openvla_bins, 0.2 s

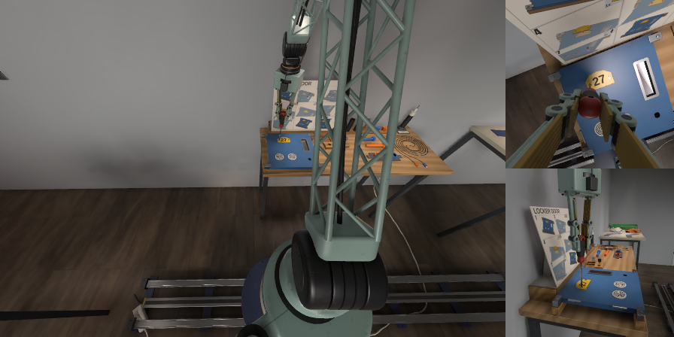R 170 -294 950, 1 62 78, 88 37 -30, 31. Base. Camera 774, 0 -64 -77

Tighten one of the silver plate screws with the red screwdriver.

128 128 128 128 167 174 31 128 128 128
